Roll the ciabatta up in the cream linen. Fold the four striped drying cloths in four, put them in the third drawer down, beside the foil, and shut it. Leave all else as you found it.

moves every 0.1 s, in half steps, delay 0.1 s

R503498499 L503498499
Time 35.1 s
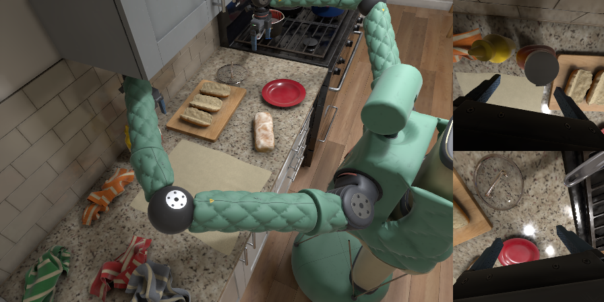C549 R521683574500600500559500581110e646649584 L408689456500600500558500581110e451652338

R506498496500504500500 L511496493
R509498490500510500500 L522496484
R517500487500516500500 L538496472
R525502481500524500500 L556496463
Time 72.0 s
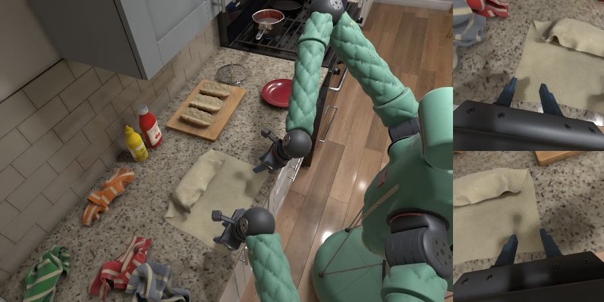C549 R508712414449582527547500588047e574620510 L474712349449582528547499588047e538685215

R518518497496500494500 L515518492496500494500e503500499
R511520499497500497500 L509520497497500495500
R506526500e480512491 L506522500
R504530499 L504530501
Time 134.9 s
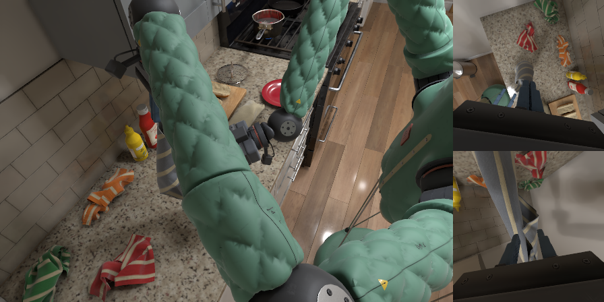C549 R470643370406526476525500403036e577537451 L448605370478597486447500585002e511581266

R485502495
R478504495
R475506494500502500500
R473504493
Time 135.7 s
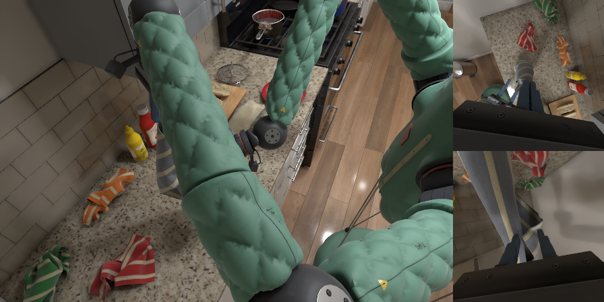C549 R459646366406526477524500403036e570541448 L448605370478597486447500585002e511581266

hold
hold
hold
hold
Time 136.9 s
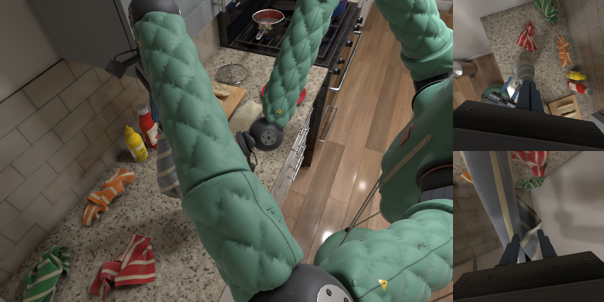C549 R458646366406526477524500403036e569542447 L448605370478597486447500585002e511581266

R503498503
hold
hold
R504496501
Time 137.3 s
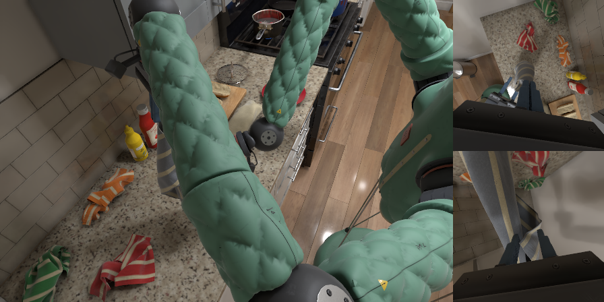C549 R458646366406526477524500403036e569542448 L448605370478597486447500585002e511581266

hold
hold
hold
hold
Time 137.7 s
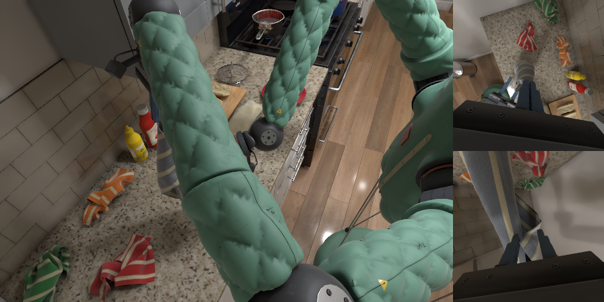C549 R458646366406526477524500403036e569542448 L448605370478597486447500585002e511581266

hold
hold
hold
hold
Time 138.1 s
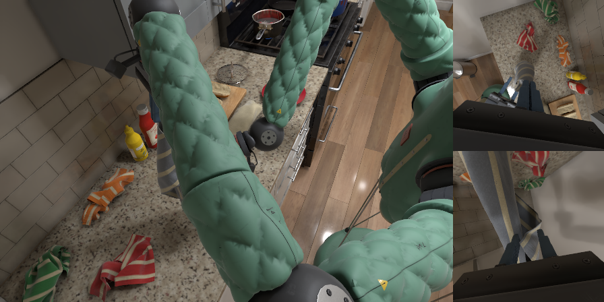C549 R458646366406526477524500403036e569542448 L448605370478597486447500585002e511581266

hold
hold
hold
hold
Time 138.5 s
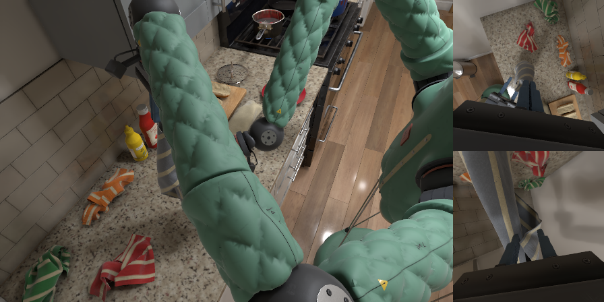C549 R458646366406526477524500403036e569542448 L448605370478597486447500585002e511581266

hold
hold
R504496501499500502464
hold
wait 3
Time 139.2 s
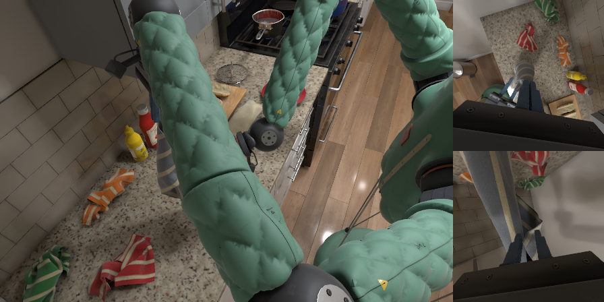C549 R458646366406526477524500403005e569542448 L448605370478597486447500585002e511581266

hold
hold
hold
hold
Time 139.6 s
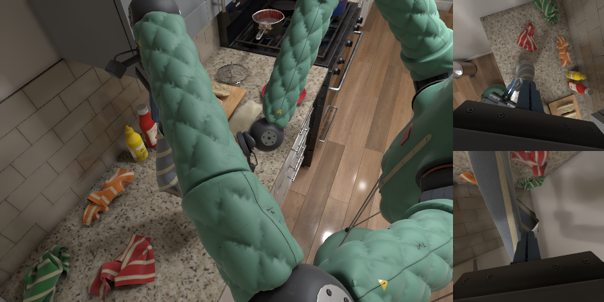C549 R458646366406525477524500403002e569542448 L448605370478597486447500585002e511581266

hold
hold
hold
hold
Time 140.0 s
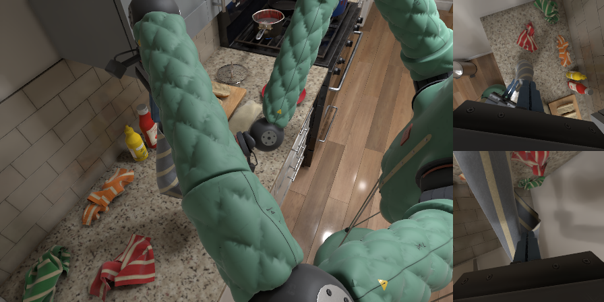C549 R458646366406525477524500403002e569542448 L448605370478597486447500585002e511581266

hold
hold
R505496504501498498500 L506496502500504500500
R507494504502496494500 L506496502499510502500
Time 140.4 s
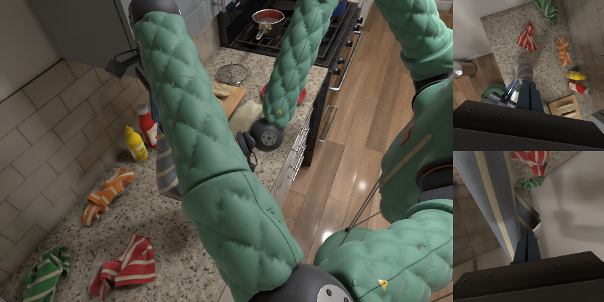C549 R459646366406526477524500403002e569542448 L448605370478597486447500585002e511581266

R510492507503494490500 L504496501499514502500
R512488510504494489500 L504498499499518504500
R513486513504492489500 L506498500499522504500
R515486513504490487500 L506496500499524504500
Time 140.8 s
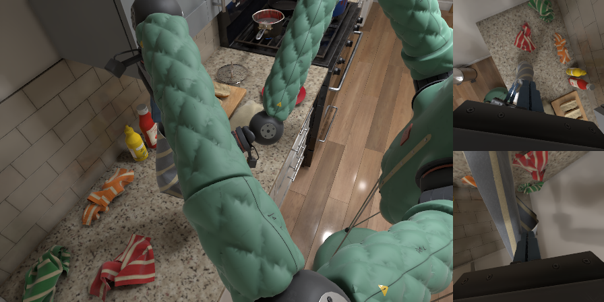C549 R460645368409533473528501404002e574539451 L448605370474596489458499591002e512583264

R514484515504490487500 L504496501499524504500
R514482515506492487500 L506498502499524502500e498510493
R515480518504492487500 L506498502499526502500
R515478518504490487500 L506496500499526504500
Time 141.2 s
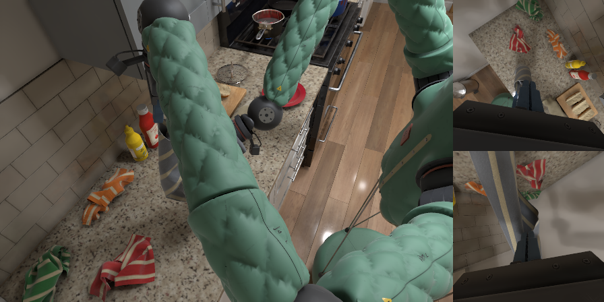C549 R462642371415543469535501406002e581534454 L448605370471595493475499597002e512585261

R515478518504490487500 L506496502499524504500
R515476518504490487500 L506498502499524504500
R517476520506490487500 L506498500499524504500
R517474520506490487500 L506496500499524504500
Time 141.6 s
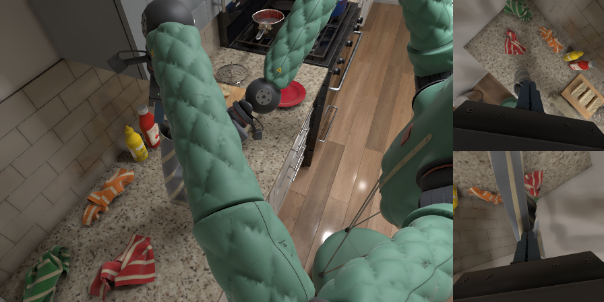C549 R466637375423553464543500410002e589529454 L449605369467594499496500600002e513587258

R517474520507490485500 L508496502499522504500
R516474522509488484500 L508496502499520502500
R516472522511486485500 L508496502501518503500e501510492
R515470524513486485500 L508496502501516504500
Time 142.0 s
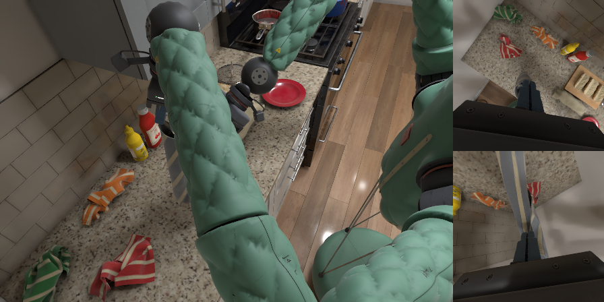C549 R469632379433564461551501414002e599524449 L450605369465594504512500599002e513589255

R514466528513486485500 L508496502501516504500
R514464528511486485500 L509496505501518503500
R514462530511484485500e504496487 L509496505501518503500
R513462531513484485500e496500501 L509498505501516504500
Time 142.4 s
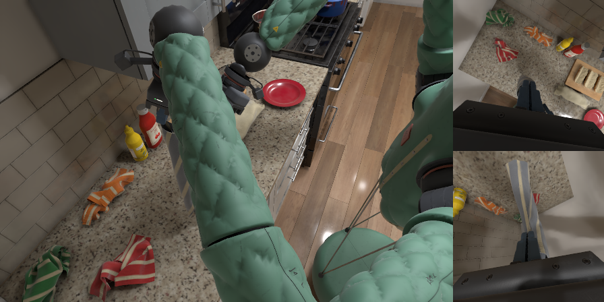C549 R471626384444573461559502419002e606521444 L451605369464593509523500597002e514591253

R512458535513486485500e492504512 L508498507501516504500
R514458536513486485500e486506523 L508496507501516503500
R514454536513484485500e480510536 L511496506501516503500
R514454536511486485500e472514548 L511496506501516503500
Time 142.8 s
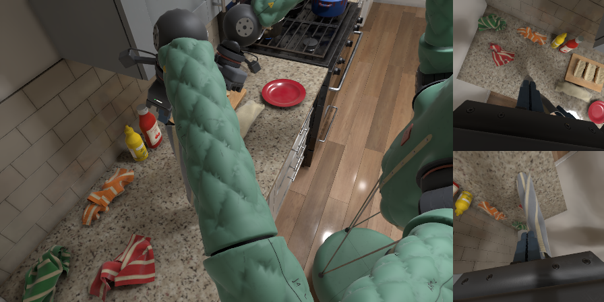C549 R473617391457582463568503427002e609520450 L452605370463592514534500594002e515593251

R512454535511486485500e469516551 L511498506501516503500
R511456533511486487500e469516545 L511496506501514503500
R510464526508490488500e468516534 L509496505499512502500
R508474520507494492500e471516524 L508496502499508502500
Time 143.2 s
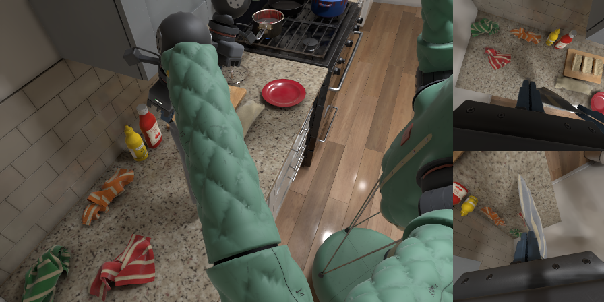C549 R475608398470589466575501434002e607522460 L453605371463591519544500590002e515595249

R505484510e474512510
R505494504e477510501
Re477508499
hold
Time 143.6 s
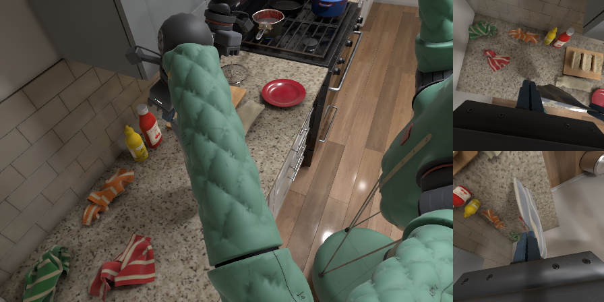C549 R475606400473591468576500435002e606522462 L454605371463591520547500588002e515595249

hold
hold
hold
hold
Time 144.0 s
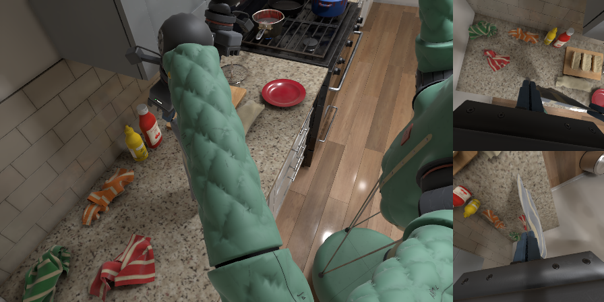C549 R475606400473591468576500435002e606522462 L454605371463591520547500589002e515595249

hold
hold
hold
hold
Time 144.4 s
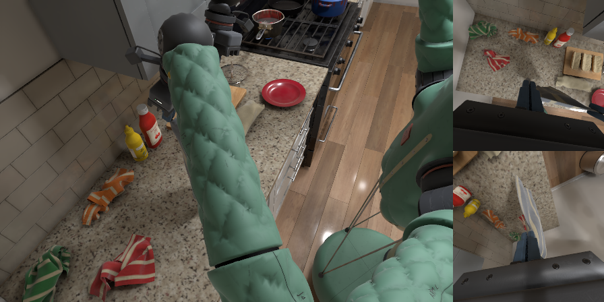C549 R475606400473591468576500435002e606522462 L454605371463591520547500589002e515595249

hold
hold
hold
hold
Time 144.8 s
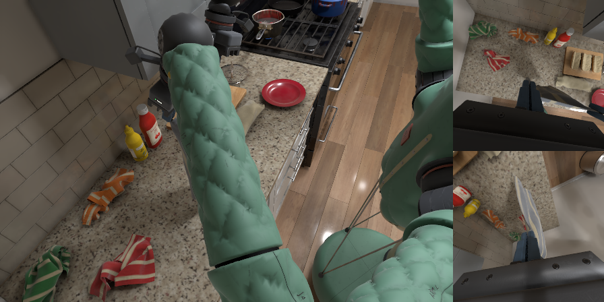C549 R475606400473591468576500435002e606522462 L454605371463591520547500589002e515595249

hold
hold
hold
hold
